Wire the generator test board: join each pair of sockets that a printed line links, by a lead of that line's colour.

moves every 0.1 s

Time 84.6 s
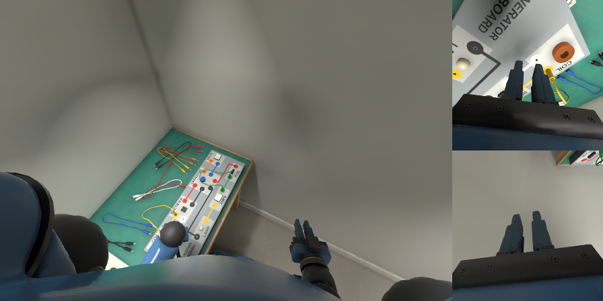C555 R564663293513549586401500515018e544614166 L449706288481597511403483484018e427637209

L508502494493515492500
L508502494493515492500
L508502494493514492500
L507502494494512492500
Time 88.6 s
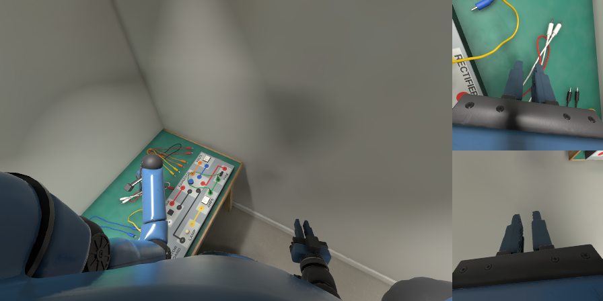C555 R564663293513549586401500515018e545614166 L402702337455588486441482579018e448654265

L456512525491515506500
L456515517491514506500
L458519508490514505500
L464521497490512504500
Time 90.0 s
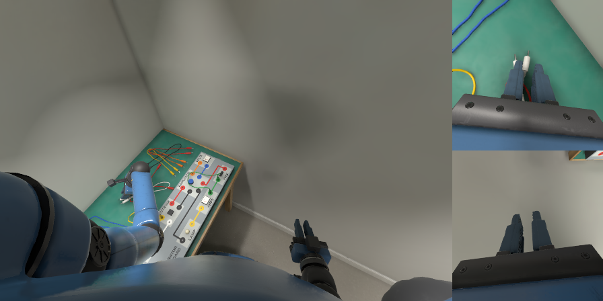C555 R564663293513549586401500515018e545614166 L374717337441578481470500595018e441652277

hold
hold
hold
L488505496499501504500
L476510492498503507500
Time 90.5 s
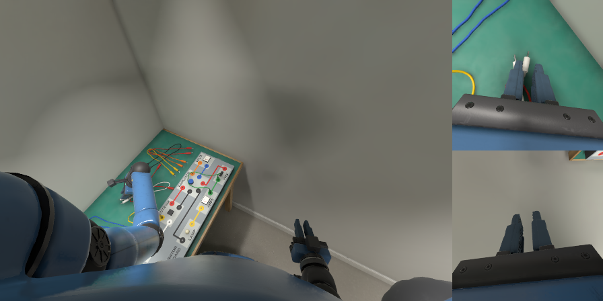C555 R564663293513549586401500515018e544614166 L372718336439577481471500596018e440651277

L475512492499503506500
L480510494
L486507496
L492505498
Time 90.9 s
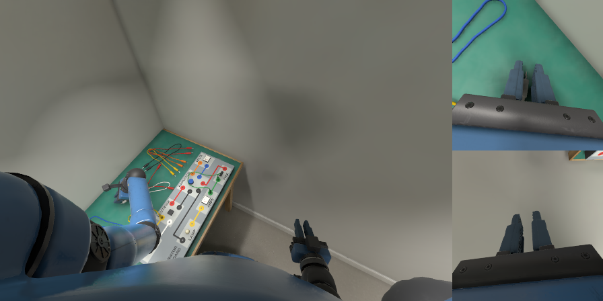C555 R564663293513549586401500515018e545614166 L364722334434573482473500596018e438651278

L497502499
hold
L499500500500500500482
hold
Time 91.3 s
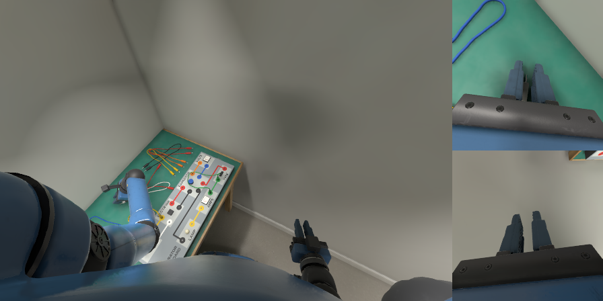C555 R564663293513549586401500515018e544614166 L362723333434573482473500596018e437651279

hold
hold
hold
hold
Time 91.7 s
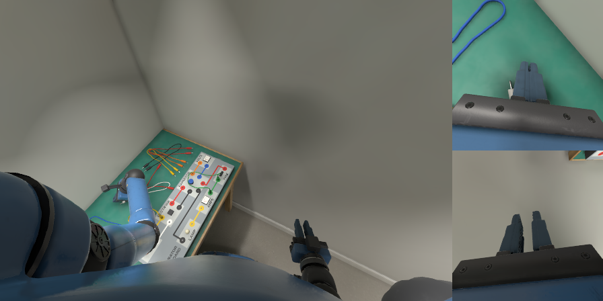C555 R564663293513549586401500515018e545614166 L362723333434573482473500596002e437651279

L498499502
L494499504
L492499506
L492500505
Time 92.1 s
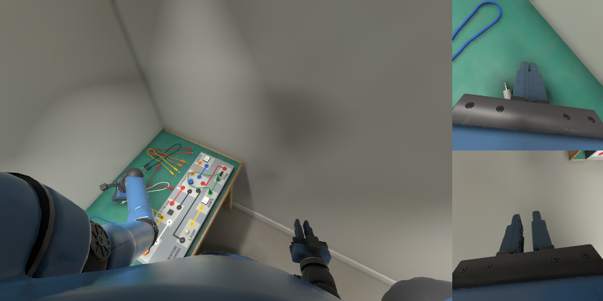C555 R564663293513549586401500515018e544614166 L360722335434573482473500596002e436650281

L494500504500500500517
hold
hold
L500500500
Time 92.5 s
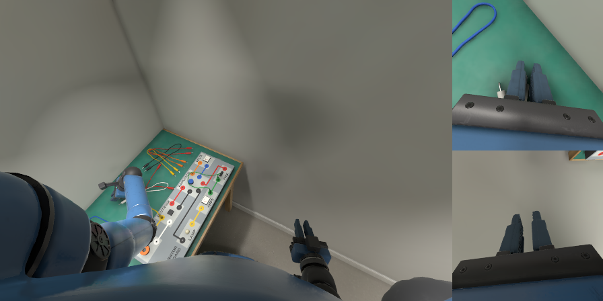C555 R564663293513549586401500515018e545614166 L359723336434573482473500596019e435649282

hold
hold
L502496500
L506490501
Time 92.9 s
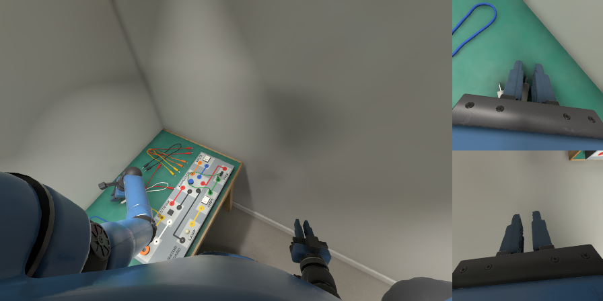C555 R564663293513549586401500515018e545614166 L359722336434573482473500596019e435649282

L512487503500500499500
L520489505501500498500
L524492507501500496500
L526494507501500495500
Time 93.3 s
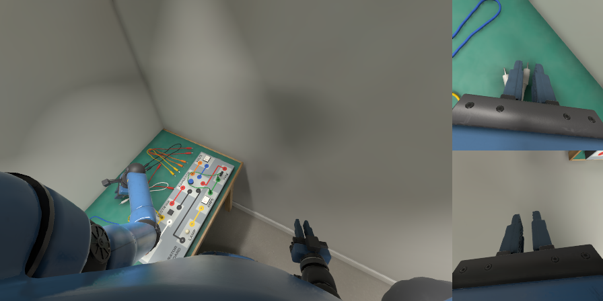C555 R564663293513549586401500515018e544614166 L365718338436575483473499596019e438651279

L520494505
L509497502500500499500
hold
hold
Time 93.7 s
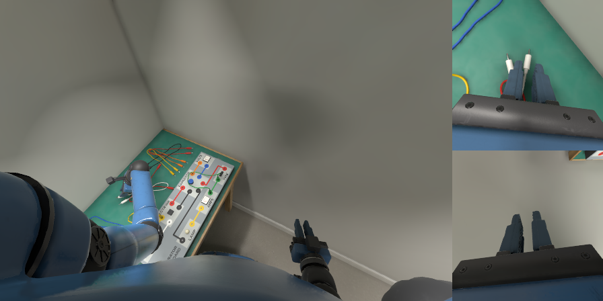C555 R564663293513549586401500515018e544614166 L372716339439577483474500596019e440651278

hold
hold
L499500500
hold
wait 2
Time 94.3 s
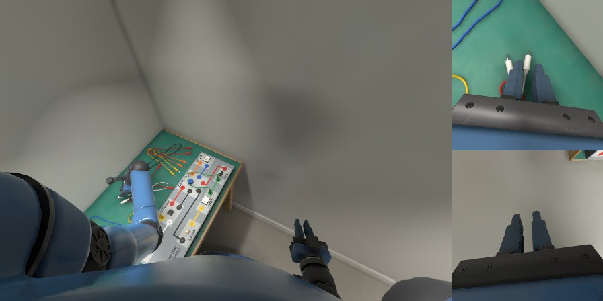C555 R564663293513549586401500515018e544614166 L372716339439577483474500596019e440651279

L495506499499501503500
L490512498499501505500
L490513498499501504500
L492512499
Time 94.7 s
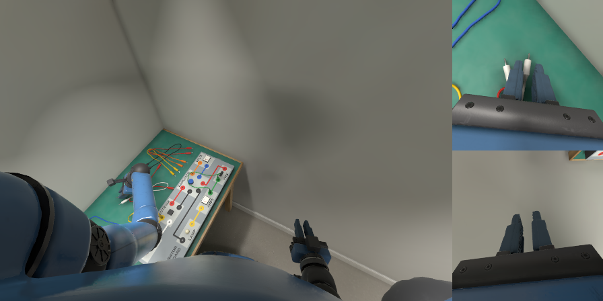C555 R564663293513549586401500515018e544614166 L369720339435574483475500597019e439650280

L494509499500500501500
L496505499
hold
L500501500500500500481
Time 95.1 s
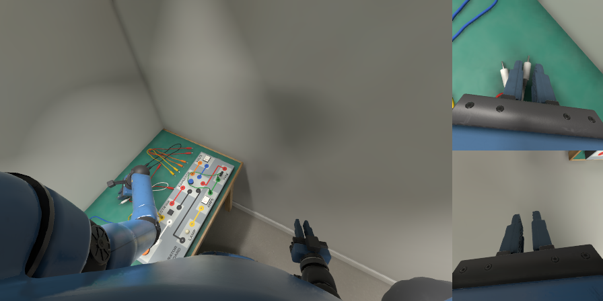C555 R564663293513549586401500515018e544614166 L367723339434573483475500597019e438650282

hold
hold
hold
hold
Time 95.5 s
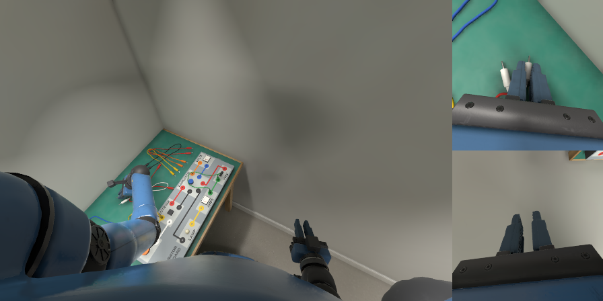C555 R564663293513549586401500515018e544614166 L367723339434573483475500597011e438650282

hold
hold
hold
L501489501500500498500
L502477502500499496500
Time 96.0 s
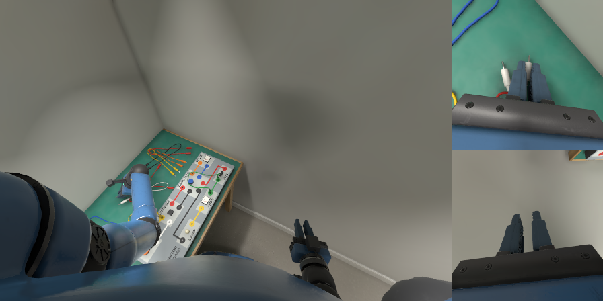C555 R564663293513549586401500515018e545614166 L367719339436575483475500597011e438650281

L497471505501495492500
L492470507502491489500
L492471508505490487500
L495475506507489487500
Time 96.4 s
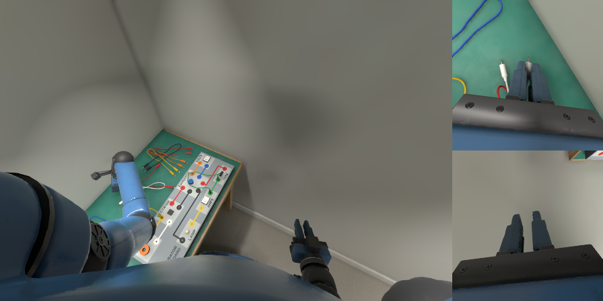C555 R564663293513549586401500515018e544614166 L365707342452585481463500593011e434649284

L498477503509489489500
L500478501511489490500
L502478500511489491500
L503478501511490491500
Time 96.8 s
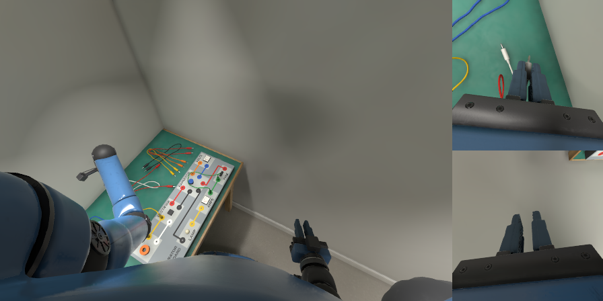C555 R564663293513549586401500515018e545614166 L365697342468594488447492585011e431648284

L503479502512490491500
L503479502512489491500
L503479503512489492500
L503478504512489492500
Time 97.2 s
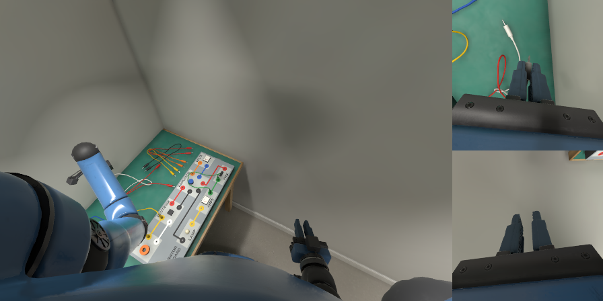C555 R564663293513549586401500515018e545614166 L367688343481598502433485573011e428648282

L503478503512489492500
L503478504513490492500
L502478504513490492500
L502478504512489492500
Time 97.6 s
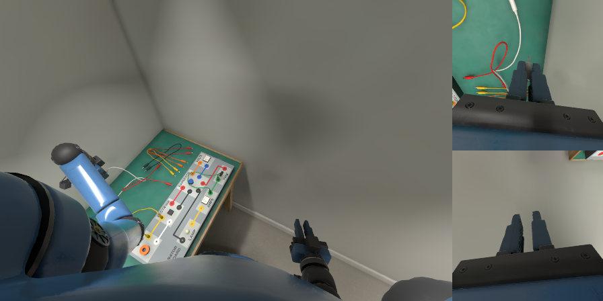C555 R564663293513549586401500515018e544614166 L368678345491598519420481557011e426648281

L502477505512489492500
L503477505512490492500
L503478505512490491500
L502478505512489491500
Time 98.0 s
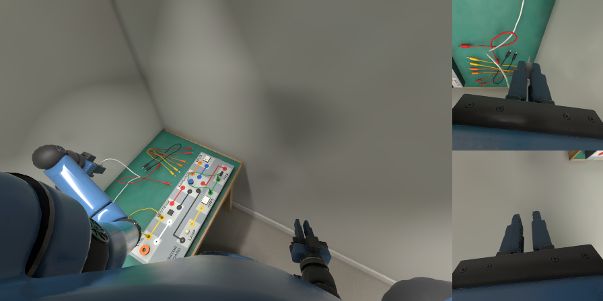C555 R564663293513549586401500515018e545614166 L369668347499593536410483540011e424648279

L502476504512489492500
L502476504512490492500
L502476505512490491500
L502476506512489491500
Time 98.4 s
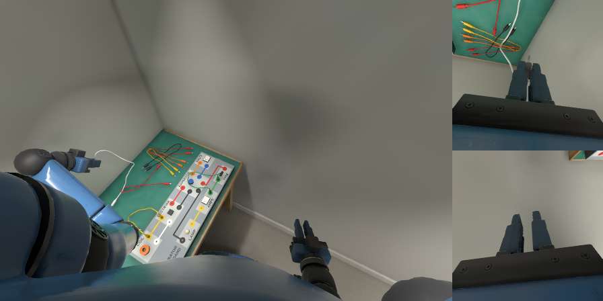C555 R564663293513549586401500515018e545614166 L370657349503585553403490522011e423648277

L502475505512489492500
L502474504512489492500
L502473504513490491500
L502473504513490491500
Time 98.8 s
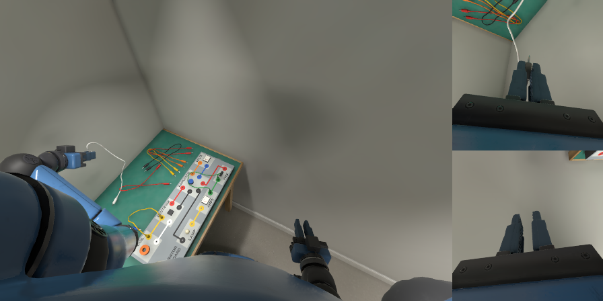C555 R564663293513549586401500515018e544614166 L370646351503573569400500504011e423648275

L502472503512490491500
L502470503512490491500
L501468503512489491500
L501467502512489491500
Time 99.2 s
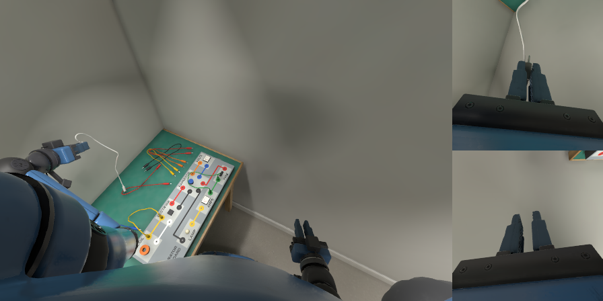C555 R564663293513549586401500515018e545614166 L371632353500559581402515489011e423649273

L501464501512490492500
L501461500512490492500
L501460500511491492500
L501462499510492493500
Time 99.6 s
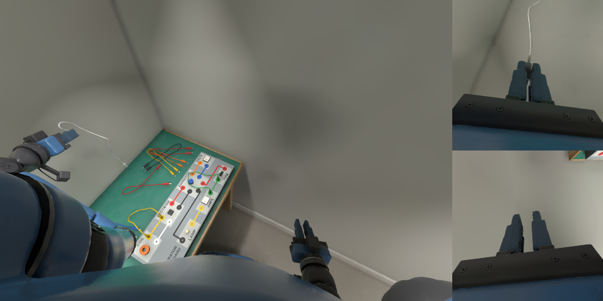C555 R564663293513549586401500515018e544614166 L371615353494545589407529479011e422648273

L501467499507495496500
L501474499503498499500
L501485499501499499500
hold
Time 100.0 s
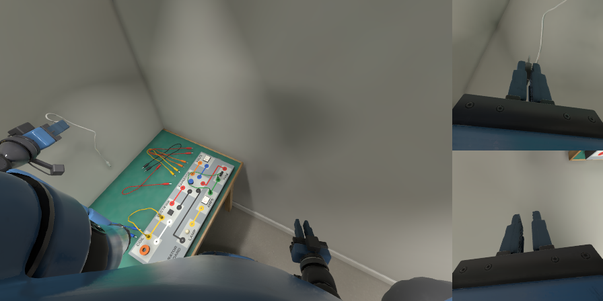C555 R564663293513549586401500515018e545614166 L372606352491541591409533477011e418647275

hold
hold
L500500500
hold
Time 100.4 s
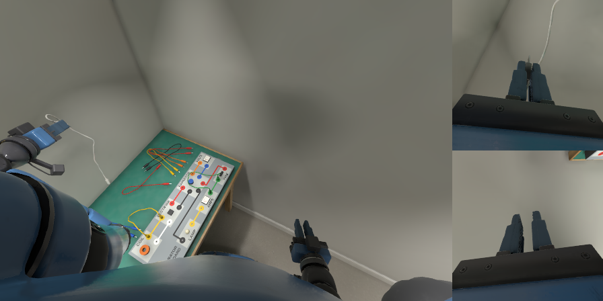C555 R564663293513549586401500515018e544614166 L372606352492541591409533477011e418647275

hold
hold
hold
hold
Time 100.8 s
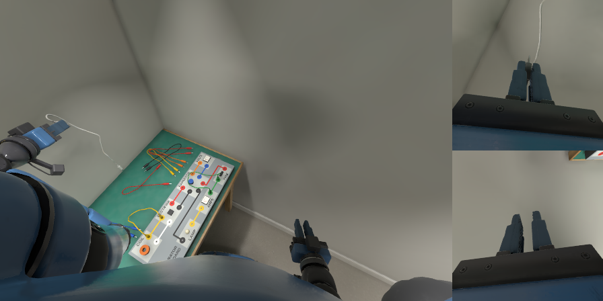C555 R564663293513549586401500515018e545614166 L372606352492541591409533477011e418647275

hold
hold
hold
hold
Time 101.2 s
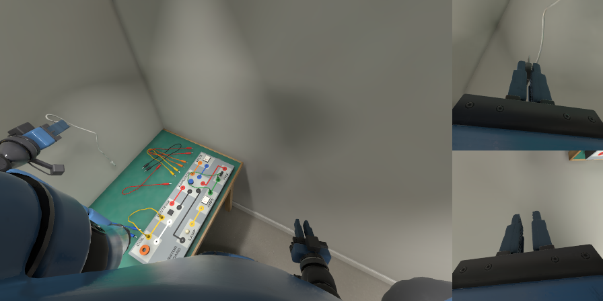C555 R564663293513549586401500515018e545614166 L372606352492541591409533477011e418647275

hold
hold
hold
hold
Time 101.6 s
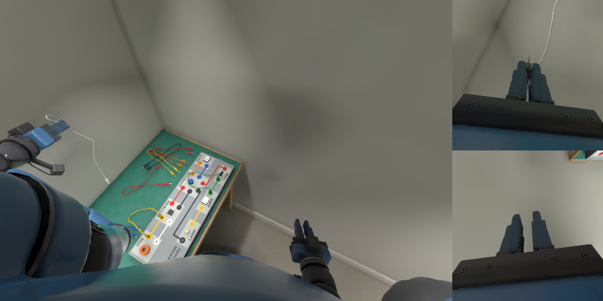C555 R564663293513549586401500515018e545614166 L372606352492541591409533477011e418647275

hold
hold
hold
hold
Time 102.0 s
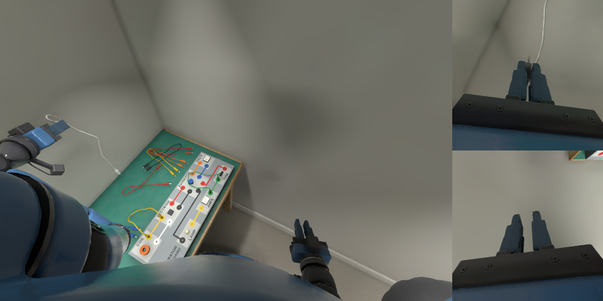C555 R564663293513549586401500515018e545614166 L372606352492541591409533477011e418647275

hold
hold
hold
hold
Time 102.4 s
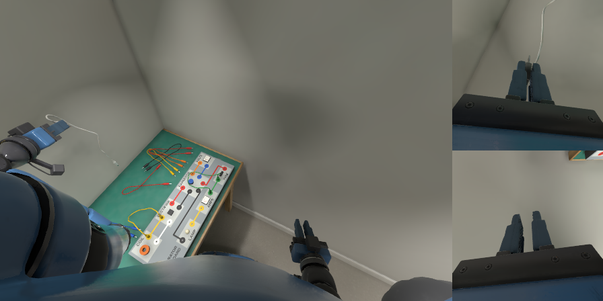C555 R564663293513549586401500515018e545614166 L372606352492541591409533477011e418647275

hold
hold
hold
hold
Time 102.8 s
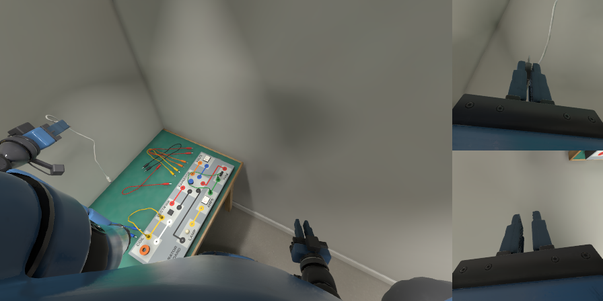C555 R564663293513549586401500515018e545614166 L372606352492541591409533477011e418647275

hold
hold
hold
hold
